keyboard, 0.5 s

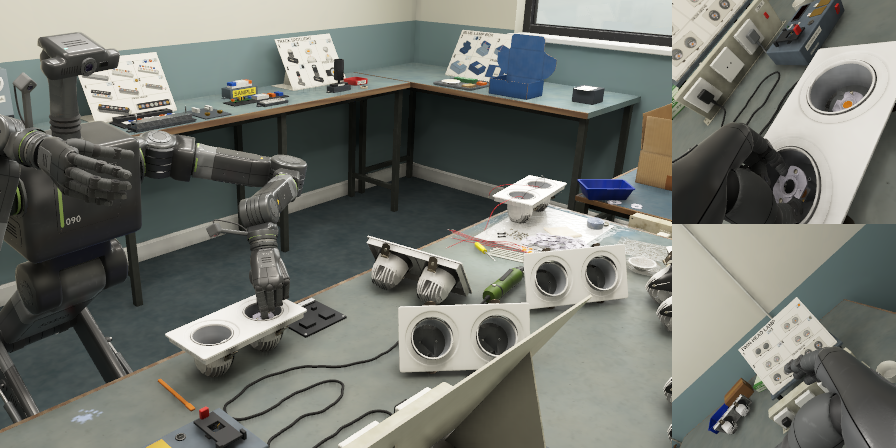R -338 331 1072, 95 21 22, 22 4 -98, 96, tips 15 -12 123, 21 106 124, 4 106 125, -13 107 122, -28 104 102. L -152 732 1307, 0 100 -1, -26 1 97, 15, tips 15 -26 124, 15 -68 125, 6 -44 68, -10 -41 61, -21 -40 55. Base. Camera 1572, 0 37 93, 100 -1 0

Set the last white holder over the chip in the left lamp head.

L> z4 thumb 0 7 1 index 0 -5 1
